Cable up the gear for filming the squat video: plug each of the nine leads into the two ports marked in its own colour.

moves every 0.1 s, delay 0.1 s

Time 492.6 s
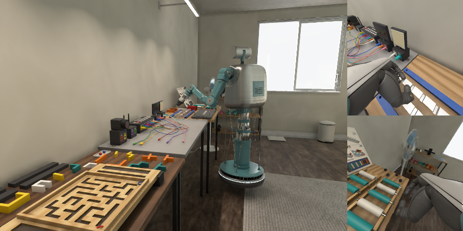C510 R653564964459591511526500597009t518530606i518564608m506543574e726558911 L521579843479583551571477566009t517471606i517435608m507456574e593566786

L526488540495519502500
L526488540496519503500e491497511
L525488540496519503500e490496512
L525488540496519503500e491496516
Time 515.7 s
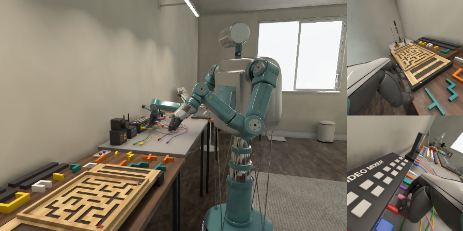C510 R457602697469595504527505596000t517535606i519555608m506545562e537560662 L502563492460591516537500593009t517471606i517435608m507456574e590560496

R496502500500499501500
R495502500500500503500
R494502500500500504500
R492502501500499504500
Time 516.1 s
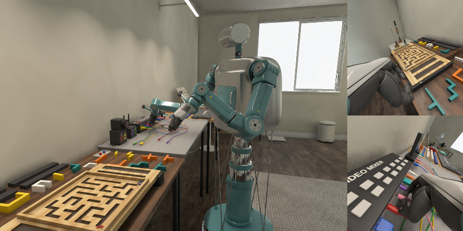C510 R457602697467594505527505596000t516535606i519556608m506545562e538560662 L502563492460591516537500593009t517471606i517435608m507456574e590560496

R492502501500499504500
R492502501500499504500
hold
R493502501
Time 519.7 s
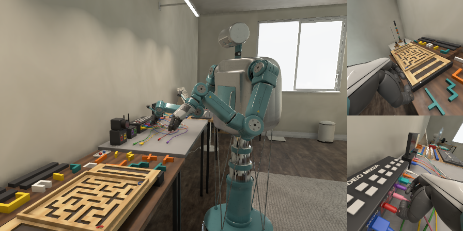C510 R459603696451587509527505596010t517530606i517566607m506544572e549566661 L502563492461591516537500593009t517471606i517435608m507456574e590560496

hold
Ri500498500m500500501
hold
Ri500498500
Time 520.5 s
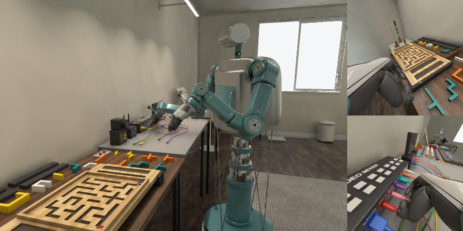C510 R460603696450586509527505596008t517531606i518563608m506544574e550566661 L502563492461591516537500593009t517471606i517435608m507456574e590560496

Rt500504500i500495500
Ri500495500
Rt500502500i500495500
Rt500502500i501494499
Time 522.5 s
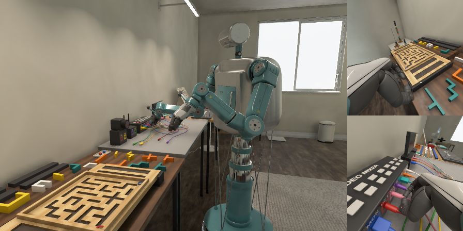C510 R458604697449585511530505595000t517538606i519553609m507545563e547566660 L502563492460591516537500593009t517471606i517435608m507456574e590560496

hold
hold
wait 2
R494499501t503518489i504482486m500500501e498497504
R497500501t502508495i502493493m500500502
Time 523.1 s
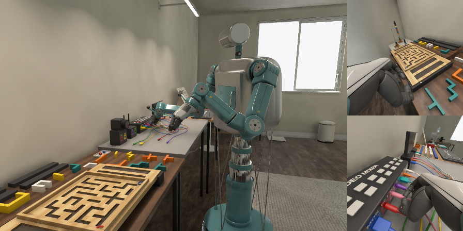C510 R458604697448585511530506595000t517538606i519553609m507545563e548566661 L502563492460591516537500593009t517471606i517435608m507456574e590560496

R498501501t501497501i499506498m500497507
R498500500t501492501i499511499m500498509
R499499500t501490501i498511500m500499508
R501498500t500491501i498510501
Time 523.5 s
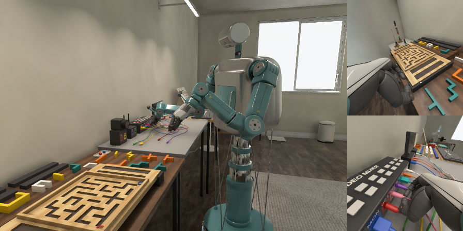C510 R458603696448584511530506595005t518532606i518561606m507543572e548566661 L502563492461591516536500593009t517471606i517435608m507456574e591560496

R504494500
R508490499t500500501i499505501m499501501
R511485497t500502500i500501501
R514483496i500497501
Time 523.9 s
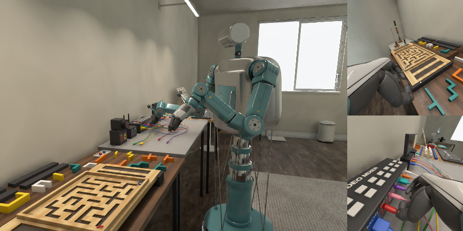C510 R461599696448585511530506595012t518529607i517568608m506544574e551567661 L502563492461591516537500593009t517471606i517435608m507456574e590560496

R513486497
R510492498i500497500
R505496499
hold
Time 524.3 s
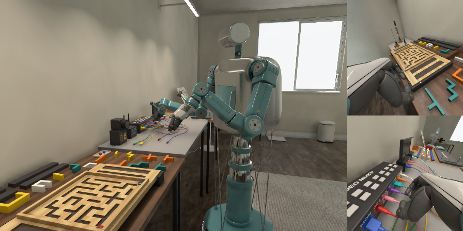C510 R465595695448585511530506595010t518530606i517565608m506544574e554568661 L502563492461591516537500593009t517471606i517435608m507456574e591560496

hold
hold
hold
R503496499500498500500
R507490498501496500500
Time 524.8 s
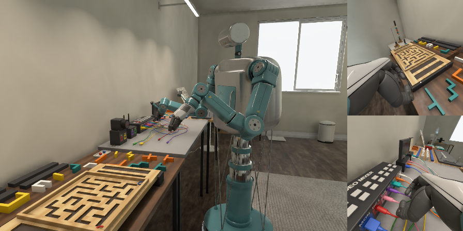C510 R466594695448585511529506596010t518530606i517565608m506544574e555568661 L502563492461591516537500593009t517471606i517435608m507456574e591560496

R512484497501492500500
R517480496501489500500
R522476494502485500500e529502518
R526475493502483500500e533500521
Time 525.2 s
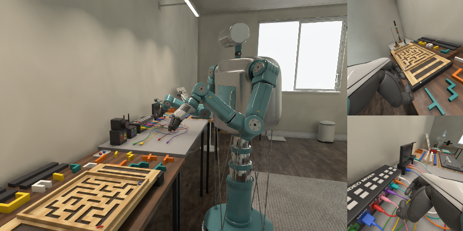C510 R472586693446584504514504599010t518530606i517565608m506544574e564569666 L502563492461591516537500593009t517471606i517435608m507456574e591560496

R528477493502482500500e535498521
R527480493502482500500
R523483494502484500500
R519486495501487500500
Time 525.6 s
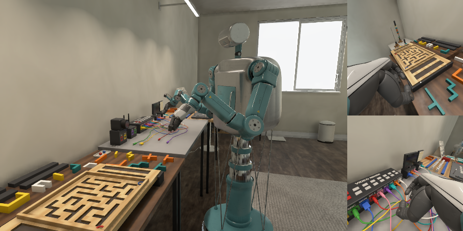C510 R484577689447584493488501599010t518530606i517565608m506544574e578568674 L502563492461591516537500593009t517471606i517435608m507456574e590560496

R514490496501491501500
R509493498500494501500
R504497499500497500500
hold
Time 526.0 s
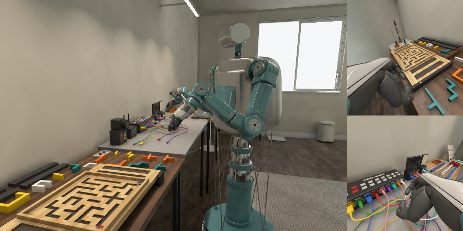C510 R488574688447584488478500598010t518530606i517565608m506544574e584566677 L502563492461591516537500593009t517471606i517435608m507456574e590560496

hold
R500500500
hold
B503504501
B508512504
B514521507
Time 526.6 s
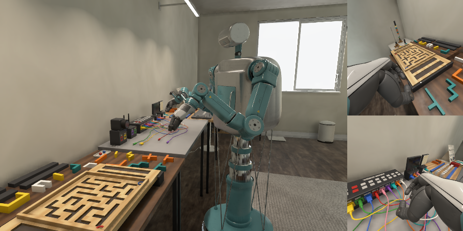C510 R487574687447584488478500598010t518530606i517565608m506544574e583566674 L502563491460591515536500593009t517471606i517435608m507456574e590560494

B519529510
B523536512
B527541514
B531546516
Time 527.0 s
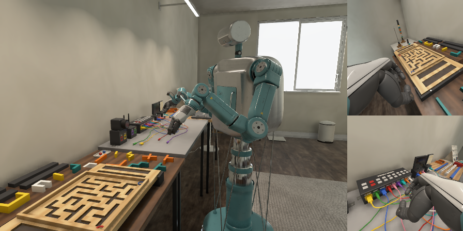C510 R480574667447584486475500597010t518530606i517565608m506544574e576566655 L501563471460591514533500594009t517471606i517435608m507456574e589560475

B533551518
B535554518
B536555519
B536555519
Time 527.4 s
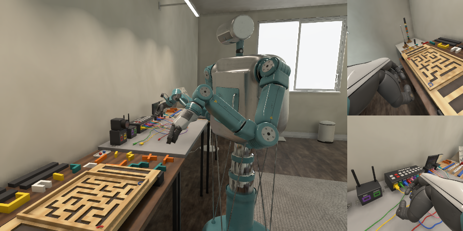C510 R469574627448584483469500595010t518530606i517565608m506544574e565567626 L502563434459591512527500596009t517471606i517435608m507456574e589560447

B535554518
B533551517
B530547516
B527542515
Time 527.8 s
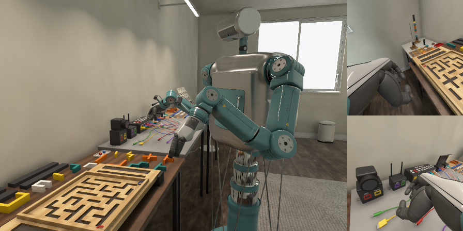C510 R460574593449584481464500593010t518530606i517565608m506544574e557567596 L504563401459591510522500598009t517471606i517435608m507456574e591560419

B524536513
B520529510
B515522507
B509514505
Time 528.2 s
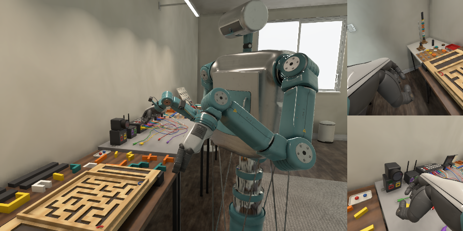C510 R456574573450584479461500592010t518530606i517565608m506544574e553567579 L506563383458591508519500598009t517471606i517435608m507456574e592560403

B504506502
hold
hold
hold
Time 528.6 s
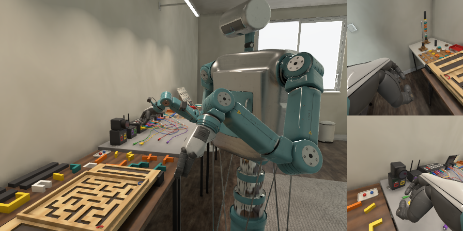C510 R456574570450584479460500592010t518530606i517565608m506544574e553567577 L506563380458591508518500598009t517471606i517435608m507456574e593560401

hold
R499503503500498500500t500497500i500502499
R497507509500495500500t499494500i499505499
R495511516500491499500
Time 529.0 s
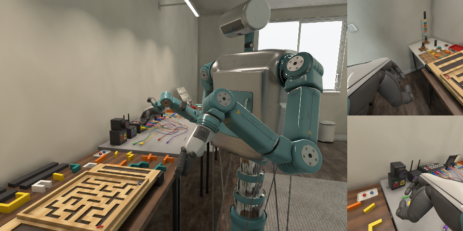C510 R456575571451584478458500591012t517528606i517566608m506544574e554566578 L506563380458591508518500598009t517471606i517435608m507456574e593560401

R493516522501487499500
R491521528501484499500t500499500i500501500
R491524531501482498500
R490525533501481498500
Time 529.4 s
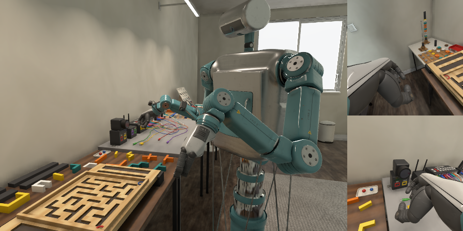C510 R453582580458585469441500581018t517524606i517570608m506544574e558559589 L506563380458591508518500598009t517471606i517435608m507456574e593560401

R489525533501481499500e498471534
R490525533501481499500
R490524533501481499500
R491522530501483500500
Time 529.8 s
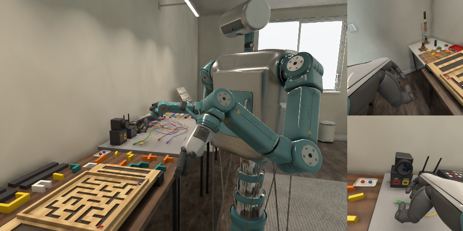C510 R449593594470587460421501561018t517524606i517570608m506544574e554546603 L506563380458591508518500598009t517471606i517435608m507456574e593560401

R492518525501486500500
R494513518501490500500
R496508512501494500500
R499504506501497500500
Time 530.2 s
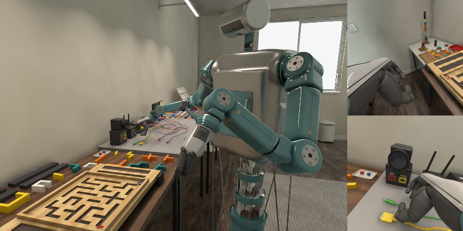C510 R446600603478587456411500545018t517524606i517570608m506544574e547538608 L506563380458591508518500598009t517471606i517435608m507456574e593560401

hold
hold
hold
hold
hold
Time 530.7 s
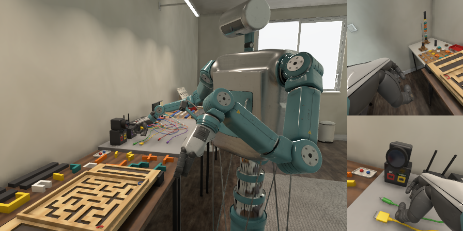C510 R446600604479588457410500543018t517524606i517570608m506544574e547537608 L506563380458591508518500598009t517471606i517435608m507456574e593560401

hold
R499505497500496500500t500501500i500499500
R497511494500492500500t501505499i501495499m500500499
R496517491500489500500t500502500i500498500m501500500
R497520490500488500500t500504499i500496499
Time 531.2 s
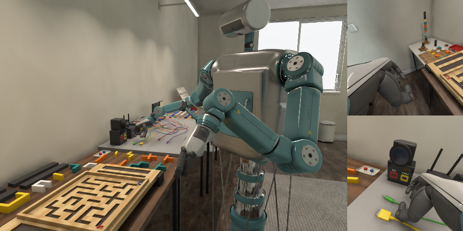C510 R445605602483588455406500534013t517527606i518567607m506544573e543539607 L506563380458591508518500598009t517471606i517435608m507456574e593560401

R498518493499492500500t500509497i501491497m500500497
R499514497500496500500t500499500i500499500m500500501
R500510499500499500500t500497501i499503501
R500507498499501500500t500495502i499505502m500500502
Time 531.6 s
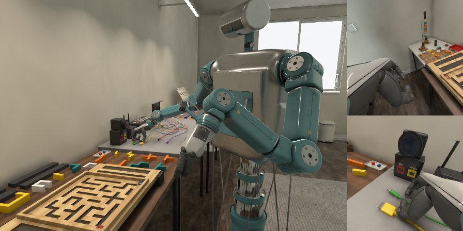C510 R445611600487587452404500527011t517528606i518566607m507544574e540544603 L506563380458591508518500598009t517471606i517435608m507456574e593560401

R499505496496504501500
R497503493494507502500
R496501490492509503500
R495501488492509503500
